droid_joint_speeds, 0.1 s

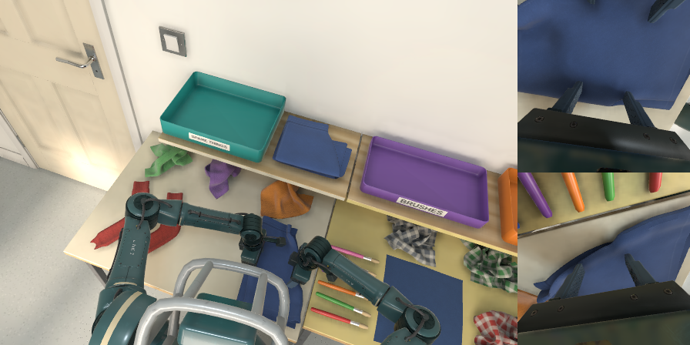R joints 76 35 -91 102 -99 73 -24, 439 -87 32, 1 19 -98, -100 0 -1, 74. L joints 84 26 -101 98 85 -69 -16, 435 42 32, 0 -14 -99, -100 -1 0, 74. Torso joints 285. Base. Camera -55 -56 1167, 59 15 -80, 33 -94 7

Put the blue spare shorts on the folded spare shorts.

[-0.05, -0.03, -0.02, -0.05, -0.04, -0.04, -0.02, 0.33, -0.07, -0.02, -0.03, -0.05, -0.05, 0.05, -0.02, 0.33, 0.000, 0.000, 0.000, 0.00]
